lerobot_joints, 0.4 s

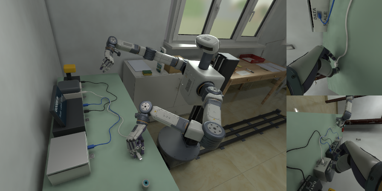R joints 102 10 -83 21 136 -80 -123, 765 -73 169, 61 36 -71, -50 86 0, 17, tips 15 24 124, 15 69 125, 7 43 74, -10 40 66, -21 40 59. L joints 88 63 -89 101 35 -101 39, 553 498 12, -28 65 -71, -92 -39 0, 16, tips 14 -25 124, 15 -69 125, 6 -43 74, -10 -41 66, -21 -39 59. Torso joints 524. Base. Camera 649 878 638, -17 -80 -58, -99 13 11
{"right_j1.pos": 102.3, "right_j2.pos": 10.3, "right_j3.pos": -83.4, "right_j4.pos": 21.1, "right_j5.pos": 136.3, "right_j6.pos": -79.5, "right_j7.pos": -122.9, "right_grip.pos": 18, "right_thumb_x.pos": 15.3, "right_thumb_y.pos": 24.1, "right_thumb_z.pos": 124.5, "right_index_x.pos": 15.2, "right_index_y.pos": 69.5, "right_index_z.pos": 125.2, "right_middle_x.pos": 6.6, "right_middle_y.pos": 43.4, "right_middle_z.pos": 74.2, "right_ring_x.pos": -9.8, "right_ring_y.pos": 40.4, "right_ring_z.pos": 66.3, "right_little_x.pos": -21.2, "right_little_y.pos": 39.5, "right_little_z.pos": 59.3, "left_j1.pos": 88.5, "left_j2.pos": 63.3, "left_j3.pos": -88.6, "left_j4.pos": 100.7, "left_j5.pos": 34.7, "left_j6.pos": -101.4, "left_j7.pos": 38.9, "left_grip.pos": 17, "left_thumb_x.pos": 14.0, "left_thumb_y.pos": -25.2, "left_thumb_z.pos": 124.5, "left_index_x.pos": 14.6, "left_index_y.pos": -69.1, "left_index_z.pos": 125.3, "left_middle_x.pos": 6.5, "left_middle_y.pos": -43.2, "left_middle_z.pos": 73.9, "left_ring_x.pos": -10.3, "left_ring_y.pos": -40.7, "left_ring_z.pos": 65.7, "left_little_x.pos": -21.3, "left_little_y.pos": -39.1, "left_little_z.pos": 59.4, "t1.pos": 524.0, "forward.pos": 0.0, "left.pos": 0.0, "turn_left.pos": 0.0}

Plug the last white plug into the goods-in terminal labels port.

{"right_j1.pos": 102.4, "right_j2.pos": 10.0, "right_j3.pos": -83.4, "right_j4.pos": 20.6, "right_j5.pos": 136.3, "right_j6.pos": -79.7, "right_j7.pos": -123.1, "right_grip.pos": 18, "right_thumb_x.pos": 15.2, "right_thumb_y.pos": 24.2, "right_thumb_z.pos": 124.5, "right_index_x.pos": 14.9, "right_index_y.pos": 68.8, "right_index_z.pos": 126.1, "right_middle_x.pos": 6.6, "right_middle_y.pos": 43.5, "right_middle_z.pos": 74.4, "right_ring_x.pos": -9.9, "right_ring_y.pos": 40.4, "right_ring_z.pos": 66.4, "right_little_x.pos": -21.0, "right_little_y.pos": 39.5, "right_little_z.pos": 59.3, "left_j1.pos": 88.3, "left_j2.pos": 63.3, "left_j3.pos": -88.6, "left_j4.pos": 100.6, "left_j5.pos": 34.8, "left_j6.pos": -101.2, "left_j7.pos": 38.9, "left_grip.pos": 4, "left_thumb_x.pos": 15.0, "left_thumb_y.pos": -34.0, "left_thumb_z.pos": 124.7, "left_index_x.pos": 15.5, "left_index_y.pos": -60.8, "left_index_z.pos": 125.7, "left_middle_x.pos": 6.4, "left_middle_y.pos": -43.2, "left_middle_z.pos": 74.0, "left_ring_x.pos": -10.3, "left_ring_y.pos": -40.7, "left_ring_z.pos": 65.3, "left_little_x.pos": -21.6, "left_little_y.pos": -39.1, "left_little_z.pos": 58.7, "t1.pos": 523.9, "forward.pos": 0.0, "left.pos": 0.0, "turn_left.pos": 0.0}
